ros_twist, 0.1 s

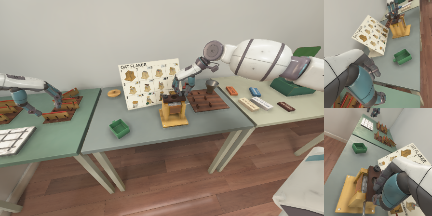R 646 -434 174, 0 0 -100, 65 76 0, 14, tips 21 39 153, 30 69 153, 6 78 154. L 791 182 224, 0 0 -100, -33 95 0, 48, tips 21 -24 153, 30 -92 155, 6 -92 154. Base. Head -30 41. Camera 210 -42 565, 65 -38 -66, -51 -86 0

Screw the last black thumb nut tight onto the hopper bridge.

right_twist: {linear: {x: 0.000, y: -0.003, z: 0.036}, angular: {x: 0.00, y: 0.00, z: 0.00}}
right_gripper: {position: 0.000}
right_thumb: {thumb_x: 0.000, thumb_y: 0.000, thumb_z: 0.000}
right_index: {index_x: 0.000, index_y: 0.000, index_z: 0.000}
right_middle: {middle_x: 0.000, middle_y: 0.000, middle_z: 0.000}
left_twist: {linear: {x: 0.000, y: 0.000, z: 0.000}, angular: {x: 0.00, y: 0.00, z: 0.00}}
left_gripper: {position: 0.048}
left_thumb: {thumb_x: 0.000, thumb_y: 0.000, thumb_z: 0.000}
left_index: {index_x: 0.000, index_y: 0.000, index_z: 0.000}
left_middle: {middle_x: 0.000, middle_y: 0.000, middle_z: 0.000}
cmd_vel: {linear: {x: 0.000, y: 0.000}, angular: {z: 0.00}}
head: {pan: 0.00, tilt: 0.00}
